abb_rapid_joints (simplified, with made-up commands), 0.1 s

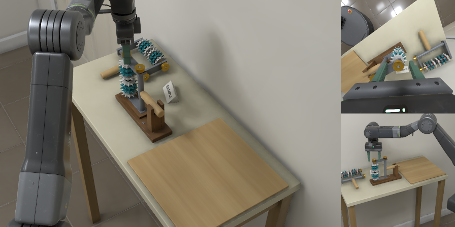R joints -31 55 41 0 85 78, 676 289 192, 0 0 -100, 74 68 0, 60. Torso joints 492. Camera -207 -527 1102, 58 43 -70, 59 -80 0
MoveAbsJ [-30.6,54.8,40.8,0.1,84.5,78.1], v10, fine, tool0;
g_MoveTo 59.6;
Set_torso [492.0];

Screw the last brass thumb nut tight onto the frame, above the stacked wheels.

MoveAbsJ [-30.7,54.6,40.6,0.1,85.0,78.2], v10, fine, tool0;
